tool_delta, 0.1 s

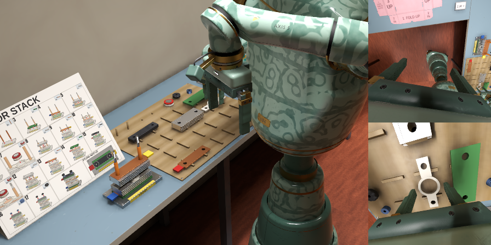R 47 1036 1785, 0 100 -1, -75 1 66, 69. L 51 541 860, 0 100 0, -48 0 88, 110. Base. Camera 1068, -4 54 84, 100 8 0

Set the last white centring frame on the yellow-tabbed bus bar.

R500500510500500500498 L500500500 B500500500
